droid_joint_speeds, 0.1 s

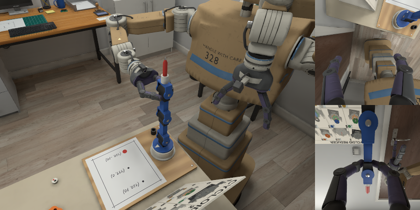R joints 90 45 -95 108 6 11 -3, 474 -15 1043, 28 96 0, -96 28 4, 13, tips 0 -14 145, 0 15 146. L joints 144 17 -109 96 -84 47 -107, 369 178 1025, 0 0 -100, 0 -100 0, 126, tips 0 75 146, 0 -74 147. Torso joints 378. Base. Camera 847 296 1422, -57 -51 -65, -67 74 0

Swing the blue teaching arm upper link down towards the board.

[0.07, -0.03, -0.14, -0.11, 0.12, 0.08, 0.71, 1.00, 0.000, 0.000, 0.000, 0.000, 0.000, 0.000, -0.01, 0.00, 0.00, 0.00, 0.00, -0.01, 0.00, 0.00, 0.000, 0.000, 0.000, 0.000, 0.000, 0.000, 0.002, 0.000, 0.000, 0.00]
